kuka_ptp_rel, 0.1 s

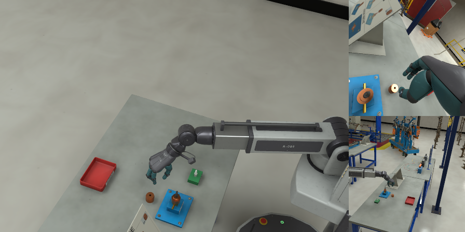R joints -29 88 110 18 -55 -31, 618 387 986, 0 0 -100, 59 81 0, 31, tips 15 25 122, 24 71 123, 6 70 123, -9 32 79, -18 32 70. Torso joints 706. Camera 158 1344 2378, 29 -66 -70, -88 -47 8

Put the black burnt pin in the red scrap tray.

PTP_REL {A1 -1.35, A2 -0.14, A3 -20.4, A4 -2.85, A5 1.08, A6 5.01}
GRIP(25.6)
SET_thumb({thumb_x 0.0, thumb_y 1.7, thumb_z -0.5})
